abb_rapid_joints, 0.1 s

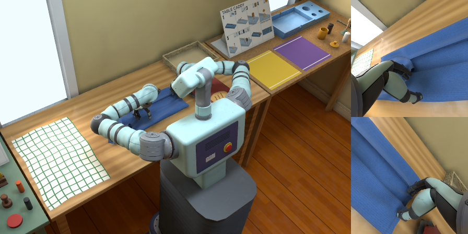R joints 65 65 -56 116 92 -98 92, 484 -204 48, -32 -1 -95, 95 3 -32, 49, tips 13 9 105, 18 70 106, 3 70 105. L joints 79 36 -67 111 107 -131 167, 445 40 49, -27 -18 -95, -79 -52 32, 47, tips 13 -10 104, 18 -70 106, 3 -69 106. Torso joints 190. Base. Camera -668 773 1491, 52 -44 -73, -60 -80 6
T_ROB_R: MoveAbsJ [65.1,64.9,-55.9,115.6,92.5,-97.6,91.8], vmax, fine, tool0;
T_ROB_R: g_MoveTo 48.7;
T_ROB_R: Set_thumb [12.6,8.7,104.6];
T_ROB_R: Set_index [17.9,70.0,105.6];
T_ROB_R: Set_middle [3.3,69.9,105.3];
T_ROB_L: MoveAbsJ [78.8,35.7,-66.6,111.0,107.4,-131.0,167.0], vmax, fine, tool0;
T_ROB_L: g_MoveTo 47.3;
T_ROB_L: Set_thumb [13.0,-9.8,104.4];
T_ROB_L: Set_index [18.0,-69.9,105.6];
T_ROB_L: Set_middle [3.2,-69.4,105.5];
Set_torso [189.8];
Set_base [0.0,0.0,0.0];

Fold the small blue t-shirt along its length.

T_ROB_R: MoveAbsJ [64.2,67.7,-53.3,119.4,91.8,-95.0,85.9], vmax, fine, tool0;
T_ROB_R: g_MoveTo 41.1;
T_ROB_R: Set_thumb [12.6,10.6,104.6];
T_ROB_R: Set_index [17.9,69.0,105.6];
T_ROB_R: Set_middle [3.3,68.9,105.3];
T_ROB_L: MoveAbsJ [82.0,36.0,-67.0,112.7,108.2,-132.5,164.8], vmax, fine, tool0;
T_ROB_L: g_MoveTo 36.8;
T_ROB_L: Set_thumb [13.0,-13.8,104.4];
T_ROB_L: Set_index [18.0,-65.9,105.6];
T_ROB_L: Set_middle [3.2,-64.4,105.5];
Set_base [0.2,0.0,0.0];
